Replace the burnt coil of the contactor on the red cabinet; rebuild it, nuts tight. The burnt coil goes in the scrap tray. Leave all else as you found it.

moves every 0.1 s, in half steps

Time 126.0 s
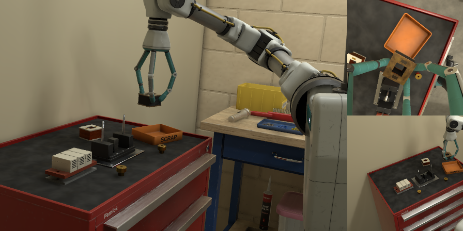C513 R493566576500600500576500435043t500458699i517514698m484514698e576521595

R548600581502516500500
R537592561502514500500
R526576539
R515548519
hold
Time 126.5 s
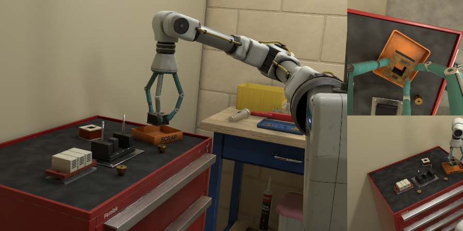C513 R499581587500600500571500430043t500458699i517514698m484514698e587531598

R502504500500502502500
hold
hold
hold
R500514498
R500532498e506506501
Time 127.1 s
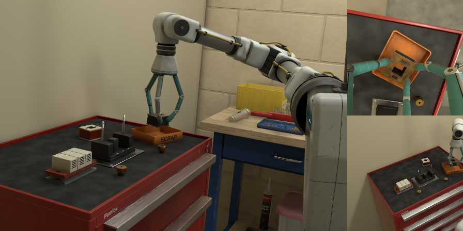C513 R499582587500600500570500429043t500458699i517514698m484514698e587531598

R500546498e509510502
R500548498e511510502
R501540496
R501530496
R501516498
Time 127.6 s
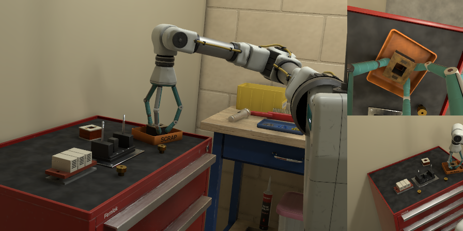C513 R498591587500600500570500429043t500458699i517514698m484514698e589533598

R501506498
hold
hold
R501498498500502500500t500506499i498497499m502496499
Rt500501500i500500501m500500501
Rt500499500i501500500m499501500
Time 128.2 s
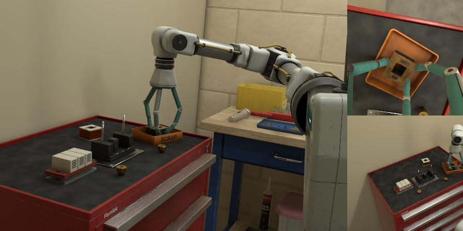C513 R498593587500600500570500429044t500458699i516514698m484514698e589533598

Rt500498500i502501500m498501500
Rt500498500i503501500m497501500
Rt500498500i503501500m497501500
Rt500492500i513505501m487505501
Rt500487500i522510501m478509501
Rt500490500i521509501m479509501
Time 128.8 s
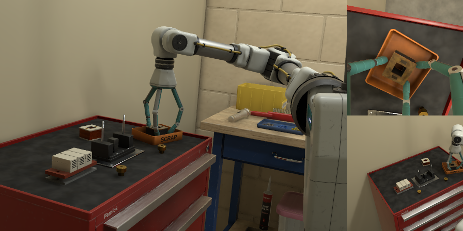C513 R498593587500600500570500428068t500448699i529519699m471519699e589533598

Rt500496500m487505500
Rt500500501m495502500
Ri502500500
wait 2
Rt500501499
Rt500502499
Rt500504499
Rt500504500
R501492496t500504500
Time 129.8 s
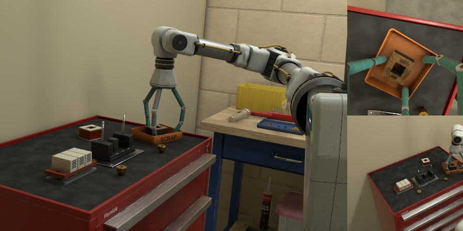C513 R498593587500600500570500428087t500448699i542525699m458525699e589533598

R501482496
R499464496
R495444495500498500500
R473438490500496500500
R439444480500494500500
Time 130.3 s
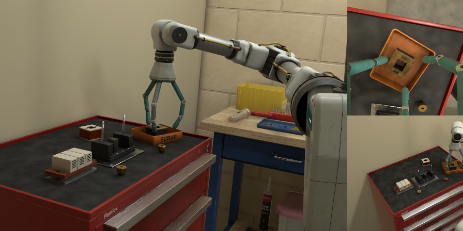C513 R497586587500600500570500429085t500451699i542525699m458525699e587531598

R404460470500492500500
R378478464502492500500e384458473
R364492459500492500500e372458463
R360504458500492500500
R360508458500490502500
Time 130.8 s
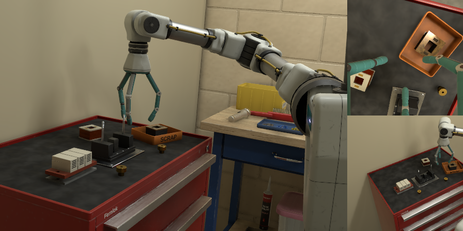C513 R475582581501600500574499432085t500451699i542525699m458525699e565523593

R362514459500490502500
R376516462502490501500
R398514469e403498447
R428510476e435498460
R462504487500498502500
